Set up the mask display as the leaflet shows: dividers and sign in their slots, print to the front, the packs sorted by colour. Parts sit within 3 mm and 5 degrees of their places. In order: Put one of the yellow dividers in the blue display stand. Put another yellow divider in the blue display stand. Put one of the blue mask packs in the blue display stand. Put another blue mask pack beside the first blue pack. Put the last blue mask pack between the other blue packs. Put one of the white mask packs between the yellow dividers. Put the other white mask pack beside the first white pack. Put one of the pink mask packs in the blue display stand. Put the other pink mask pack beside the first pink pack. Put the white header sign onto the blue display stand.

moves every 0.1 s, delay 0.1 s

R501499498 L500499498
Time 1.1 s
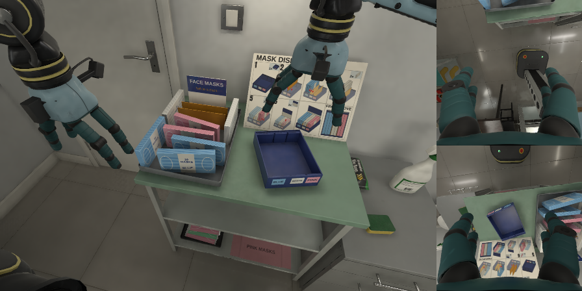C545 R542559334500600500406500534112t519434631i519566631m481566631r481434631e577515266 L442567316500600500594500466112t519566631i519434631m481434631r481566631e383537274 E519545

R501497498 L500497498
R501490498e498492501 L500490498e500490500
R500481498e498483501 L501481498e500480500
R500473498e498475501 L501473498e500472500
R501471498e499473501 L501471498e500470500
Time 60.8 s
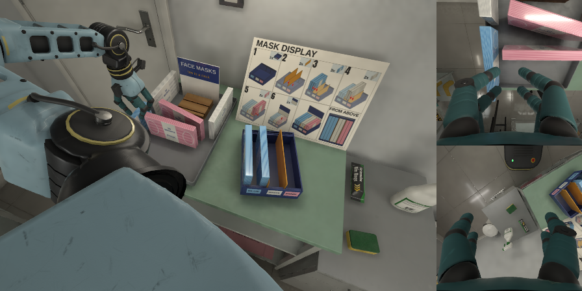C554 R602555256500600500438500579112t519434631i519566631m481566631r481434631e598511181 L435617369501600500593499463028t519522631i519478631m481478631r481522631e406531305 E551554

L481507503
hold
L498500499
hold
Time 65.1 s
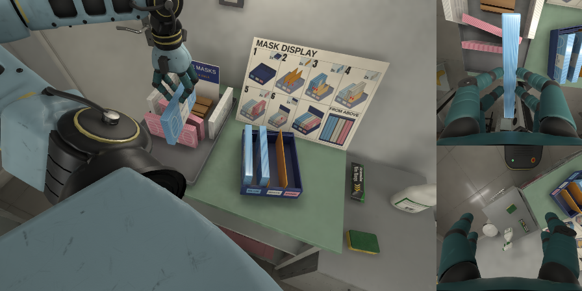C554 R601555256500600500438500579112t519434631i519566631m481566631r481434631e598511181 L477590356499600500597501475017t519517630i519484630m481484631r481517630e412527313 E551554

L569503477500494499500
L569504477500494499500
L569505478500493499500
L569507478500493499500
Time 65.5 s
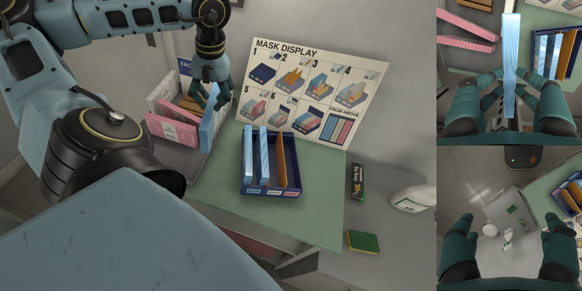C554 R601555256500600500438500579112t519434631i519566631m481566631r481434631e598511180 L499591349499600500598501482017t519517630i519484630m481484631r481517630e423538330 E551554

L568510478500494499500
L566515478500494499500e570549524
L557522480501495499500
L545527484
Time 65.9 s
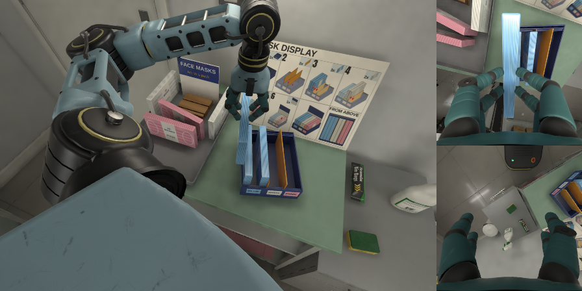C554 R601555256500600500438500579112t519434631i519566631m481566631r481434631e598511180 L520595342499600499599501489017t519517630i519484630m481484631r481517630e443557342 E551554

R499499498 L528522489501498499500
hold
hold
hold
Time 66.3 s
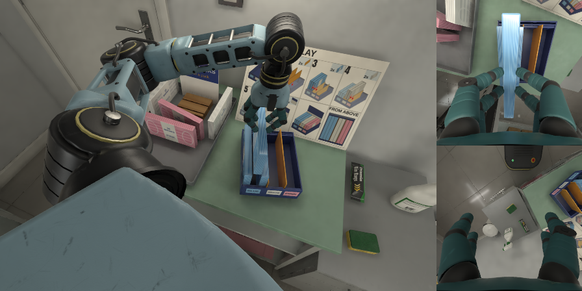C554 R601555256500600500438500579112t519434631i519566631m481566631r481434631e598511180 L529601339499600500600501492017t519517630i519484630m481484631r481517630e455564344 E551554

hold
hold
L500502499
L499505499499500501500
L499510499
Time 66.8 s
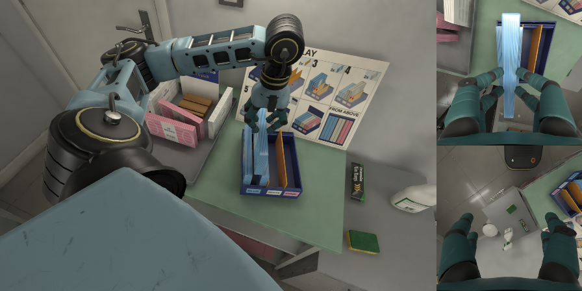C554 R601555256500600500438500579112t519434631i519566631m481566631r481434631e598511180 L530601339500600500600500492017t519517630i519484630m481484631r481517630e455564343 E551554

L499515499
L499525499
L499534499
L499542499
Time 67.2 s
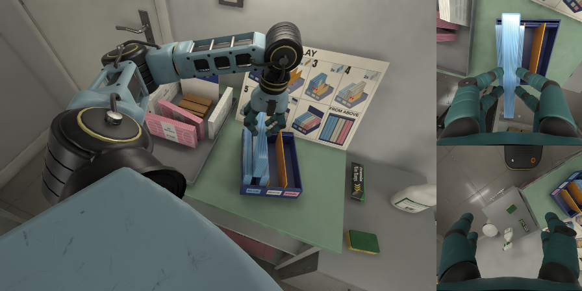C554 R601555256500600500438500579112t519434631i519566631m481566631r481434631e598511180 L529606339499600499600501492017t519517630i519484630m481484631r481517630e455565343 E551554

L499544499
L499540499
L499533499
L499522499
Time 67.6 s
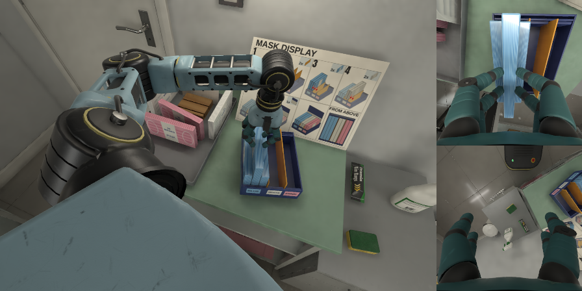C554 R601555256500600500438500579112t519434631i519566631m481566631r481434631e598511180 L529619339499600499600501492017t519517630i519484630m481484631r481517630e454569342 E551554

hold
hold
hold
hold
